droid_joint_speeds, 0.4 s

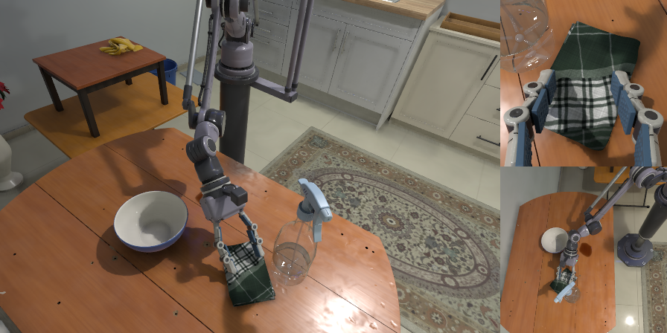R joints -31 61 136 35 56 128, 544 462 821, 23 70 -68, 95 -31 0, 56. Camera 836 640 1377, -63 -40 -67, -60 80 8

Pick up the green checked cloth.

[0.00, 0.05, 0.04, 0.00, 0.00, 0.00, 0.48]
